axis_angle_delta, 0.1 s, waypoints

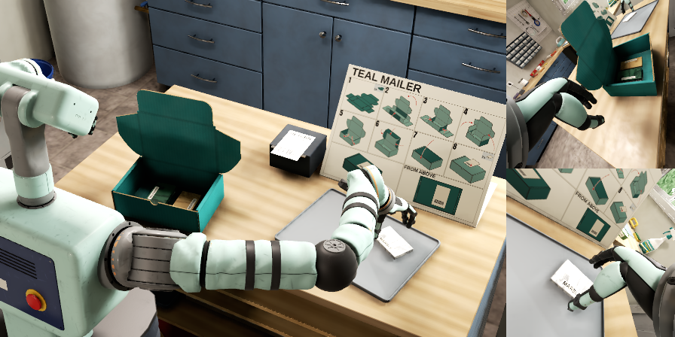R 578 -501 58, 0 0 -100, 84 -55 0, 76, tips 12 -5 105, 18 84 105, 3 83 106. L 434 272 172, -5 -14 -99, -79 62 -5, 24, tips 13 -21 105, 18 -58 106, 3 -57 105. Base. Camera -608 -815 1178, 68 39 -62, 48 -88 -2

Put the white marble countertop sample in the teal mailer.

right position: -0.2 0.2 -1.5; rotation: -0.47 -0.66 0.58 0.1; gripper: 7.8; thumb: 0.0 -0.1 0.0; index: 0.0 0.1 0.0; middle: 0.0 0.1 0.0
left position: 0.0 0.0 0.0; rotation: -0.56 -0.27 -0.78 0.3; thumb: 0.0 0.0 0.0; index: 0.0 0.0 0.0; middle: 0.0 -0.1 0.1
base: 0.0 0.0 0.0
